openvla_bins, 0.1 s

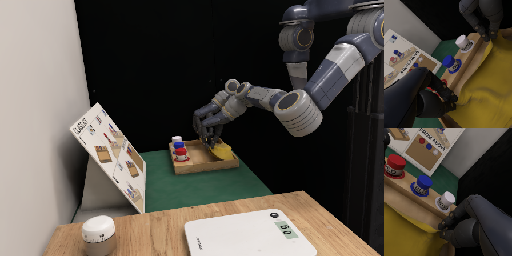R 39 23 1305, -11 97 21, -99 -9 -13, 0, tips 15 39 125, 25 48 125, 4 48 125, -10 43 56, -22 42 51. L 68 62 1136, -11 97 22, 93 18 -31, 0, tips 15 -39 126, 25 -49 125, 9 -52 127, -10 -43 56, -22 -42 51. Base. Camera 422, -7 -97 -24

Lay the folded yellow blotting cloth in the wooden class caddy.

122 135 128 128 127 132 0 128 128 128 128 128 128 128 128 128 128 128 128 128 128 128 121 136 129 127 127 132 0 128 128 128 128 128 128 128 128 128 128 128 128 128 128 128 128 128 128
